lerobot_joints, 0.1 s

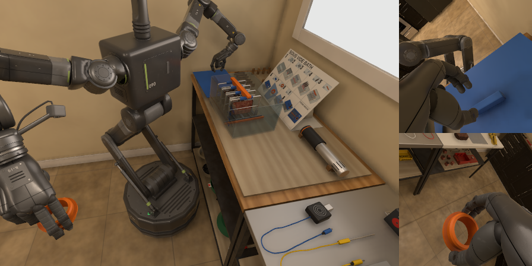R joints 39 120 -36 106 108 -51 10, 349 -550 296, 0 0 -100, 98 -18 0, 67, tips 15 6 125, 24 88 125, 7 88 126, -10 43 56, -22 42 51. L joints 49 127 -90 100 -56 88 14, 2 573 113, -1 -1 -100, 60 80 -1, 34, tips 15 -22 125, 24 -72 126, 7 -72 126, -10 -40 66, -22 -39 60. Torso joints 284. Base. Camera 705 -554 719, -44 61 -66, 79 62 4
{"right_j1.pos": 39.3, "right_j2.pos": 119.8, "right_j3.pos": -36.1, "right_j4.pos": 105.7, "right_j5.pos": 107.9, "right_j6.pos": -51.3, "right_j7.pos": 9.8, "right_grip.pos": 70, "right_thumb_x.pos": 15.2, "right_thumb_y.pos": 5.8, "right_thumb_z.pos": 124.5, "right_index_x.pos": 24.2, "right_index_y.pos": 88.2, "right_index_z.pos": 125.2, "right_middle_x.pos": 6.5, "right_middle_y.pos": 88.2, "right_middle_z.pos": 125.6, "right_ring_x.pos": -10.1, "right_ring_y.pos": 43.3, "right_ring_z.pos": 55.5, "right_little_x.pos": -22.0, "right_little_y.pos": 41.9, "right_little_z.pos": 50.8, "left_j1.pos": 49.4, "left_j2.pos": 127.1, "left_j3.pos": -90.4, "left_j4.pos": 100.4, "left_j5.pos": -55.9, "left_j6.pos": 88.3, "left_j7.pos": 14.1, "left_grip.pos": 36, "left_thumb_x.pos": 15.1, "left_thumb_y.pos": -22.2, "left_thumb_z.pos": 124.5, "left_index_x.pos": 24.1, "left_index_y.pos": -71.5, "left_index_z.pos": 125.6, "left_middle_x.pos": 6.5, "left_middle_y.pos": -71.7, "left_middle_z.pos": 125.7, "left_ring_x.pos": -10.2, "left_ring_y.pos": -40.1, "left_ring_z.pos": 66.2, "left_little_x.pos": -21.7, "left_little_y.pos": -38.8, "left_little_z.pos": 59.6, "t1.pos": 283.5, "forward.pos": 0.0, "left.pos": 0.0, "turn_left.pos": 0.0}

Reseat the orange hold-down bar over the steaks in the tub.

{"right_j1.pos": 39.3, "right_j2.pos": 119.8, "right_j3.pos": -35.9, "right_j4.pos": 105.6, "right_j5.pos": 108.0, "right_j6.pos": -51.5, "right_j7.pos": 9.7, "right_grip.pos": 55, "right_thumb_x.pos": 17.2, "right_thumb_y.pos": 21.8, "right_thumb_z.pos": 123.5, "right_index_x.pos": 22.9, "right_index_y.pos": 80.8, "right_index_z.pos": 125.3, "right_middle_x.pos": 6.6, "right_middle_y.pos": 80.3, "right_middle_z.pos": 125.0, "right_ring_x.pos": -10.2, "right_ring_y.pos": 43.6, "right_ring_z.pos": 55.3, "right_little_x.pos": -21.4, "right_little_y.pos": 41.1, "right_little_z.pos": 51.3, "left_j1.pos": 47.6, "left_j2.pos": 130.1, "left_j3.pos": -82.8, "left_j4.pos": 103.6, "left_j5.pos": -52.9, "left_j6.pos": 92.7, "left_j7.pos": 18.1, "left_grip.pos": 36, "left_thumb_x.pos": 15.3, "left_thumb_y.pos": -21.8, "left_thumb_z.pos": 124.5, "left_index_x.pos": 24.0, "left_index_y.pos": -70.8, "left_index_z.pos": 125.6, "left_middle_x.pos": 6.5, "left_middle_y.pos": -71.7, "left_middle_z.pos": 125.7, "left_ring_x.pos": -10.2, "left_ring_y.pos": -39.9, "left_ring_z.pos": 65.4, "left_little_x.pos": -21.4, "left_little_y.pos": -38.7, "left_little_z.pos": 59.6, "t1.pos": 282.2, "forward.pos": 0.0, "left.pos": 0.0, "turn_left.pos": 0.0}
